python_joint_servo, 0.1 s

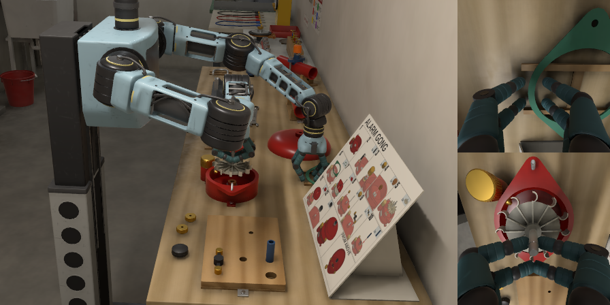R joints 79 29 -92 120 78 -89 91, 343 -43 96, 0 0 -100, 100 0 0, 6, tips 19 -12 109, 19 11 109, -19 5 107, -19 -6 107. L joints 85 6 -113 50 -78 68 43, 576 68 15, 0 0 -100, 100 0 0, 24, tips 19 20 131, 19 -20 131, -19 -20 131, -19 20 131. Torso joints 770. Base. Camera 335 -1371 733, 0 91 -41, 100 2 4
right.servo_j([1.387, 0.514, -1.606, 2.102, 1.367, -1.547, 1.595])
right.gripper.move(0.006)
right.move_thumb(0.019, -0.012, 0.109)
right.move_index(0.019, 0.011, 0.109)
right.move_middle(-0.019, 0.005, 0.107)
right.move_ring(-0.019, -0.006, 0.107)
left.servo_j([1.483, 0.110, -1.977, 0.874, -1.366, 1.193, 0.744])
left.gripper.move(0.024)
left.move_thumb(0.019, 0.020, 0.131)
left.move_index(0.019, -0.020, 0.131)
left.move_middle(-0.019, -0.020, 0.131)
left.move_ring(-0.019, 0.020, 0.131)
torso.move(0.770)
base.move(0.000, 0.000, 0.000)

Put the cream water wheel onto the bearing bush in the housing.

right.servo_j([1.383, 0.515, -1.609, 2.097, 1.362, -1.543, 1.590])
right.gripper.move(0.000)
right.move_thumb(0.019, -0.006, 0.105)
right.move_index(0.019, 0.002, 0.103)
right.move_middle(-0.019, -0.001, 0.103)
right.move_ring(-0.019, 0.001, 0.103)
left.move_thumb(0.019, 0.020, 0.130)
